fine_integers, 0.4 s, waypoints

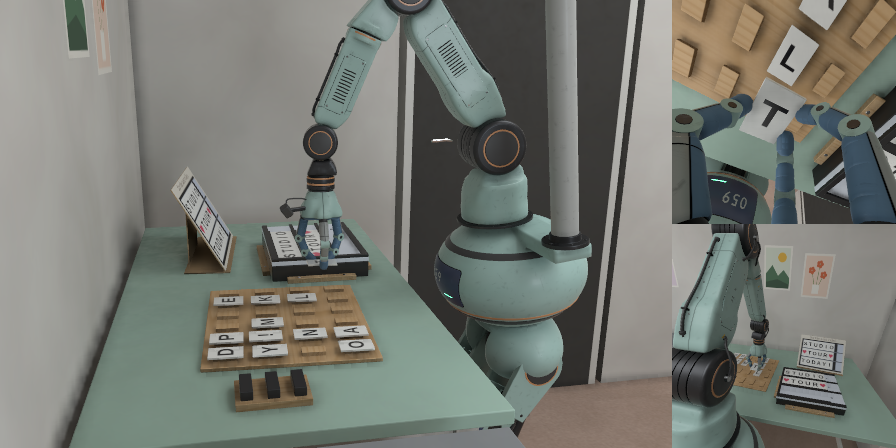R 355 -8 100, 1 5 -100, -6 -100 -5, 38, tips 0 -41 146, 17 11 146, -16 11 147. Base. Camera 613 1329 541, -20 -94 -26, -98 21 0
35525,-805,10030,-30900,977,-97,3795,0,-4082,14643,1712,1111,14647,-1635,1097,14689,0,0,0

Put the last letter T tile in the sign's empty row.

32000,-15461,10096,-30684,875,-44,2331,0,-3338,14483,1722,725,14592,-1612,660,14595,-11,17,0
